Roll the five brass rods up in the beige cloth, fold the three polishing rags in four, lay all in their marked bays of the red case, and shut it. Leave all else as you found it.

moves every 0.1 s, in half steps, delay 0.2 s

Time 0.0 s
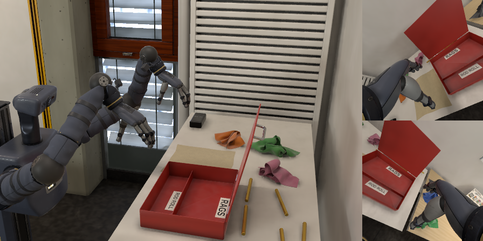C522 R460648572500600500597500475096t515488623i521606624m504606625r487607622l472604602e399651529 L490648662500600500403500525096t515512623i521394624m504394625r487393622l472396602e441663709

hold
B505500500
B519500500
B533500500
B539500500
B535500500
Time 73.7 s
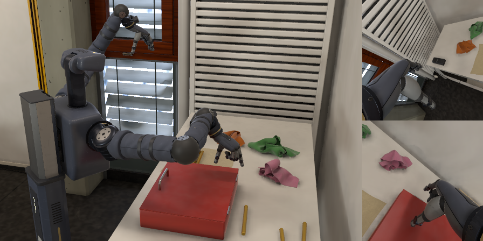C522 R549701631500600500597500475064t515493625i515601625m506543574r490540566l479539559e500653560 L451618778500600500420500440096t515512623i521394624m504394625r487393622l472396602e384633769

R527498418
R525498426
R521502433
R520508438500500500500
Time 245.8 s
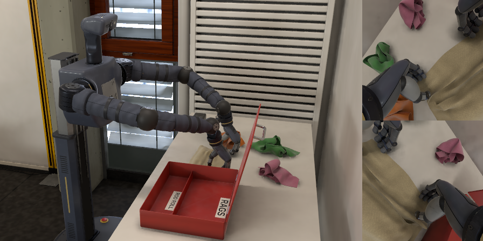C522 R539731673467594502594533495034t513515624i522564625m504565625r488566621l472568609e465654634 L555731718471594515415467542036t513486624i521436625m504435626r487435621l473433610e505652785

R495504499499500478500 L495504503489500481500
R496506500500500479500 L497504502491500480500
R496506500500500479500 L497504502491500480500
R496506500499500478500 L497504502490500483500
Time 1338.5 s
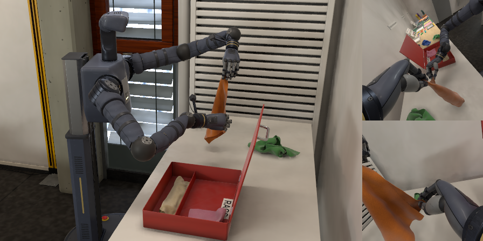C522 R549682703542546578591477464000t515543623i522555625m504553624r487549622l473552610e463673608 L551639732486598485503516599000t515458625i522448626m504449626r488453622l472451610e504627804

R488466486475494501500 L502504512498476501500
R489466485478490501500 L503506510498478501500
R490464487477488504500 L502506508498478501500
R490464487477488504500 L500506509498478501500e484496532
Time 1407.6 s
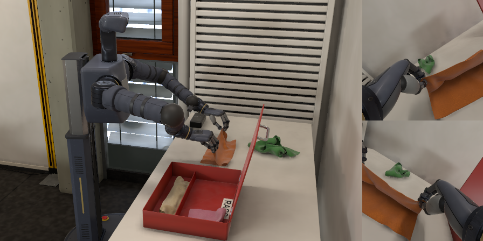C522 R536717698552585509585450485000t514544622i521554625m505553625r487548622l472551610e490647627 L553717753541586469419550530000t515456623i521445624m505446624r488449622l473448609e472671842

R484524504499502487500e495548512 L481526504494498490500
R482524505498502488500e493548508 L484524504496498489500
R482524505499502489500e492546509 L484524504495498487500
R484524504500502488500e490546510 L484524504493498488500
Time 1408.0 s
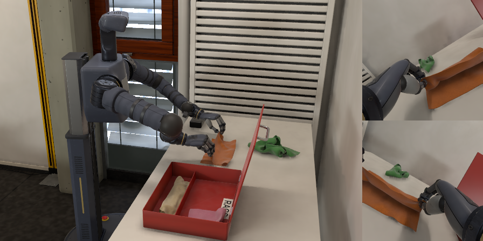C522 R533722699560580507579441484000t514544622i521554625m505553625r487548622l472551610e489658629 L550722754549580466423558528000t515456623i521445624m505446624r488449622l473448609e465679843

R484522504499502487500e487546510 L482522505494498490500
R484518504499502489500e488540507 L486518503497498490500
R488514502500500493500e489530504 L489514501498500492500
hold
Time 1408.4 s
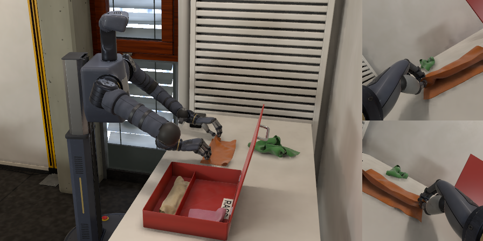C522 R530727699567574506574434484000t514544622i521554625m505553625r487548622l472551610e486668631 L546727755556575464428565524000t516456623i521445624m505446624r488449622l473448609e456687842

L498502501
R500500500
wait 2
R498500501i499489496e495508499 L498498501
R497498502t503507497i499494497m500500499r500504500l499504500e491514496 L496498500t501493496i500505498m500501499r500497500l499496500
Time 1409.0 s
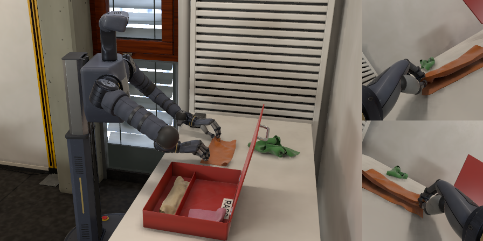C522 R529728700569572506572433483000t514544622i521554625m505553625r487548622l472551610e485672631 L546728756558573463430567524000t515456623i521445624m505446624r488449622l473448609e453690841

R494498501t502495500i500503499m499506500r500511501l498510500e490514494 L494500501t500505500i500497500m499494500r500492500l499492500
Rt501486502i500510500m499510501r500516501l500513500e490512494 L494500501t500514502i500491501m499490501r500491499l500489500
Rt502484502i500510500m500510501r500511500 Lt500515502i500490501m500490501r500492499
Ri500508501r500507499l500507500 Lm500494501r500492500l500493500
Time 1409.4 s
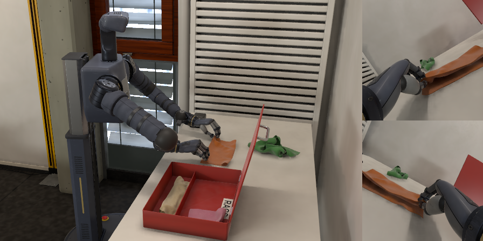C522 R528728700569572506572433483000t513544622i521555625m504555625r487552622l472554610e483674630 L545728756558573463430567524000t515457622i521445624m504445624r488447622l472445609e453690841

Rt500495501l501504500 Lt500504500i500497500l500495500
Rt500499500
Rt500501500
Ri500499500
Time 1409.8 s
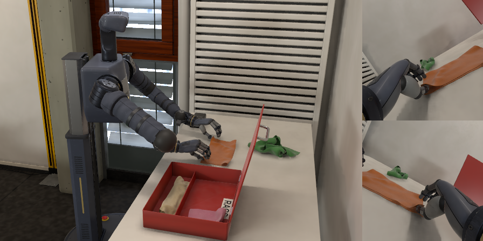C522 R528728700569572506572433483021t515528624i521565626m504565626r487564621l472565610e483675629 L544728756558573463430567524021t515471624i521435625m504436625r488436621l472435609e452690842

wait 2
R494500501e493510500 L494498501
R486498503e489514497 L486498503
R480498505e487518498 L480498505
R474498508e486522499 L476498507
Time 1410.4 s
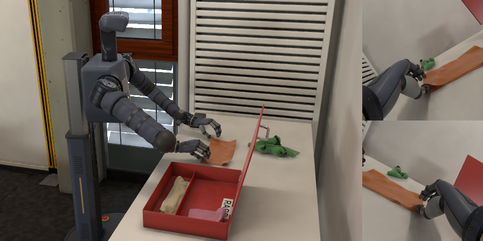C522 R527728700569572506572433483020t515529624i521564626m504565626r487565621l473566610e482675629 L544728756558573463430567524020t515471624i521435625m504435625r488435621l472433609e452690842

R472498507m500499500 L474498508
R473498506e486520499 L472498507501500502500e490484515
R474494508501500502500e485520497 L473494506
R475492505499500503500e486516496 L476492507501500502500
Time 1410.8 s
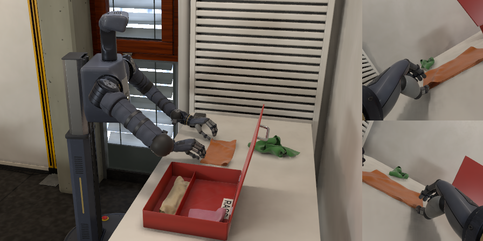C522 R521727702569572506572433483020t515529624i521564626m504565626r487565621l473566610e479679629 L538727758558573463430567524020t515471624i521435625m504435625r488435621l472433609e449688844

R480488505500500504500 L480488505500500504500
R484484504501500506500 L484484504501500506500
R489478504500498507500 L488478502504502507500
R492474502500498507500 L489476501504502507500
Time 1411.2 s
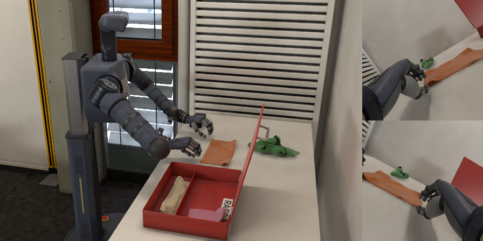C522 R516725703567574506574435483020t515529624i521564626m504564626r487565621l473566610e477682628 L533725759556575464428565524020t515471624i521435625m504435625r488435621l472433609e447684848

R494476501501500506500 L496476500503500505500
R496482500 L498482501502500503500
L498490501
hold
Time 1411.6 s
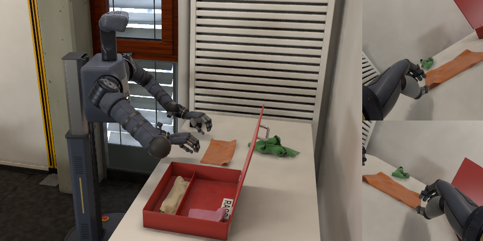C522 R514720704563577507577439484020t515529624i521564626m504564626r487565621l473566610e477681627 L531720759552578465426561526020t515471624i521435625m504435625r488435621l472433609e449679850

R500500500
hold
R500498500501498502500t500496500i500504500m500504500r500504500l500504500 L502500499t500501500r500501500l500501500
R505496501499494503500t500488500i500513500m500513500r500512500l500511500 L511500499501502502500t500494499i500503499m500502499
R513494502496488505500t500480500i500521500m500516500r500519500l499520500 L521498497t500499500i500501500m500501500
R521490504496480509500t500479500i500521500m500521500r501516501l500521499e507456473 L534500495502504499500t500492498i500504499m500502499
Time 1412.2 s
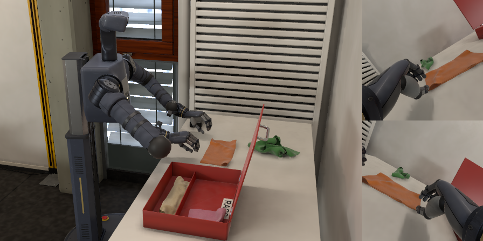C522 R514719704562578507578439484021t515529624i521564626m504565626r487565621l473567610e477680626 L531720759552578465425561526020t515471624i521435625m504435625r488435621l472433609e449678851

R525488504497474511500r500514500e506444467 L542502492503506498500t501484495i500508498m500504499
R526488506495472512500r500508500 L543502491503506501500t502479493i500511497m500506498
R527490507495472512500 L540502493503506501500t500503501i500499500m500500501
R527490507495472512500 L537502493502506499500t499514504i500493502m500497501
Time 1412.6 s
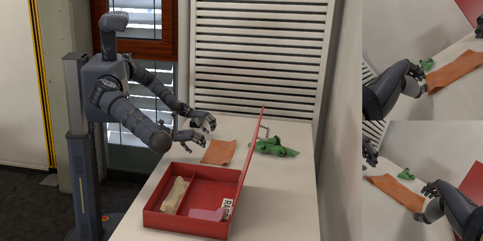C522 R518718705556581513582443497065t515507624i521587626m504586626r488585622l472590609e478672621 L538720758551579465426561530009t516463622i521440624m504438624r488436621l472434609e453679849

R526492508495472512500 L534502495502506499500t499515505
R527494510495472512500 L531502494503508498500
R527494510495472512500e505450488 L529502495503506498500
R527496510495472512500e507450492 L523504496503506501500t500501500
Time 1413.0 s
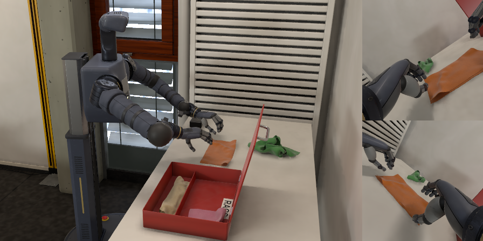C522 R524716707545587521586452517069t515505624i521589626m504589626r487590622l473591608e478661615 L546720757549579464428560534014t515467623i521438625m504438625r488436621l472434609e459679846

R526498513494472510500e511456503 L518504495503506501500
R525498516493472508500e515458510 L516502496502504499500
R525500516491470508500e519458517 L516504496502504499500
R527502515490472506500e524456526 L515506498
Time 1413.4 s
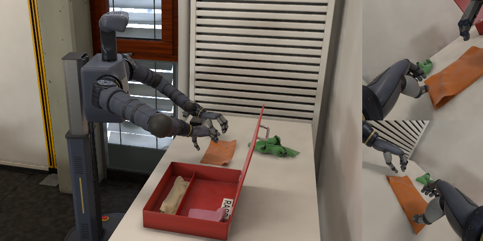C522 R529716709532591525584460537069t515505624i521589626m504589626r487590622l473591608e480651614 L552721755548580464430560539018t515469624i521437625m504437625r488436621l472434609e464678844

R529502518490472506500 L514504497500502500500
R527504519491472508500 L513504495502504499500
R527504519491472508500 L512506498503504501500
R527506519490472506500 L511506499503504501500
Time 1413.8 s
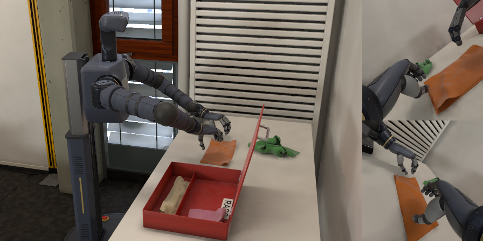C522 R535716713522595524575468558069t515505624i521589626m504589626r487590622l473591608e485641619 L555722754547580463431559541018t515470624i521437625m504437625r488436621l472434609e466678842

R526506522490472506500 L510506497
R525508523490472506500 L507508496500504500500
R524510521490472506500 L506508499502504499500
R522512522490472506500 L504508500502504499500
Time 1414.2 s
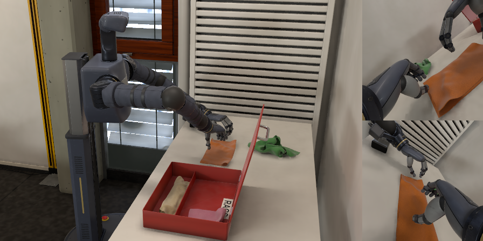C522 R540718718512597520562477575069t515505624i521589626m504589626r487590622l473591608e492630632 L558724754546581463432559544018t515470624i521437625m504437625r488436621l472434609e469678841

R520514523489472504500 L502508499
R517522522489472501500 L500508500
R515530522490472499500e516528548 L500510500
R511532519492478498500 L500508500
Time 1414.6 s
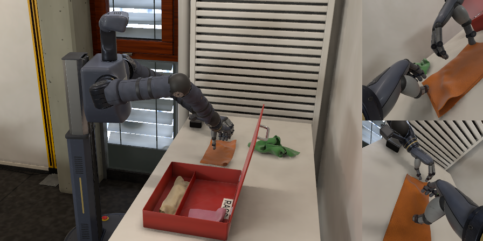C522 R545721722504599514545486588069t515505624i521589626m504589626r487590622l473591608e497623649 L559726753545581462434559547018t515470624i521437625m504437625r488436621l472434609e469679840

R507526512495484499500 L499506498
R504514507
hold
hold
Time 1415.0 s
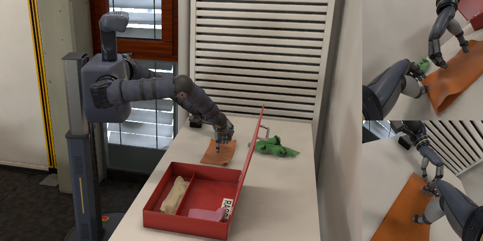C522 R548727726502600508529491595069t515505624i521589626m504589626r487590622l473591608e500628658 L559728753545581462434559547018t515470624i521437625m504437625r488436621l472434609e469681839

hold
hold
R500502500
R500504500 L500502500
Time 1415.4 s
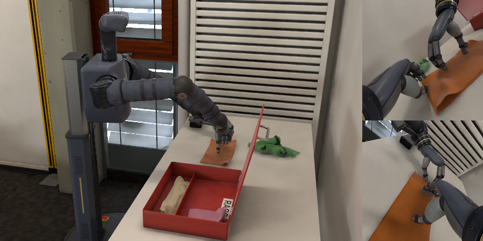C522 R548728726502600508528491596069t515505624i521589626m504589626r487590622l473591608e500629659 L558728753545581462434559547018t515470624i521437625m504437625r488436621l472434609e469681839

R500506500e500510491 L499504498
R500506500e499514487 L499504498
R500508500 L499504498
R500508500 L499506498
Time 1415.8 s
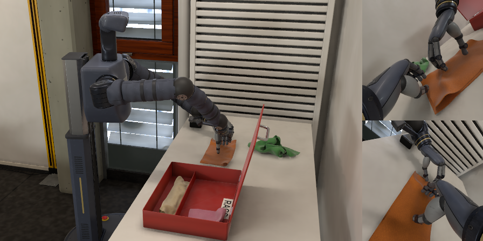C522 R548729727502600508528491596069t515505624i521589626m504589626r487590622l473591608e500630658 L558728753545581462434559547018t515470624i521437625m504437625r488436621l472434609e468681839

R501508502 L499506498
R500508500 L499504498
R500506500e499512489 L501502497
R502504499 L501502497
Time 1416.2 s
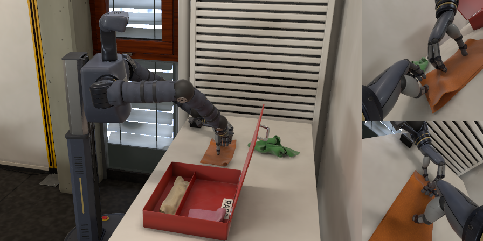C522 R548730727502600508528491596069t515505624i521589626m504589626r487590622l473591608e500633657 L558729753545581462434559547017t515469624i521437625m504437625r488436621l472434609e468682838

hold
L500502500
hold
Rt499499500
